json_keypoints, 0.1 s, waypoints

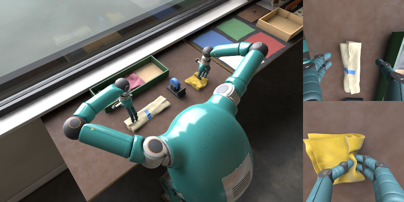R 407 -473 16, 0 3 -100, 3 -100 -3, 0, tips 0 -7 143, 12 10 145, -12 9 145. L 426 141 134, -1 -1 -100, 100 -2 -1, 108, tips 0 63 146, 12 -62 147, -12 -62 147. Base. Camera -185 440 1119, 48 -37 -80, -63 -78 -2
{"right": {"points": [406.9, -476.7, 136.1, 406.6, -462.7, 16.5, 407.1, -482.7, 15.8], "thumb": [0.0, -7.4, 142.6], "index": [11.5, 10.2, 145.3], "middle": [-11.5, 9.0, 145.2]}, "left": {"points": [427.1, 142.5, 254.2, 489.8, 139.3, 133.5, 361.9, 142.4, 134.9], "thumb": [0.0, 63.1, 145.7], "index": [11.5, -61.9, 146.7], "middle": [-11.5, -62.0, 146.9]}, "base": [0.0, 0.0, 0.000]}

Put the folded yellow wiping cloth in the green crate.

{"right": {"points": [407.1, -476.2, 139.8, 406.7, -462.0, 20.2, 407.2, -482.0, 19.5], "thumb": [0.0, 0.4, 139.3], "index": [11.5, 1.2, 142.0], "middle": [-11.5, 2.1, 142.7]}, "left": {"points": [428.0, 142.5, 254.1, 490.4, 139.3, 133.4, 362.8, 142.5, 134.8], "thumb": [0.0, 63.0, 145.7], "index": [11.5, -62.0, 146.8], "middle": [-11.5, -61.9, 147.0]}, "base": [0.1, -0.5, 0.000]}
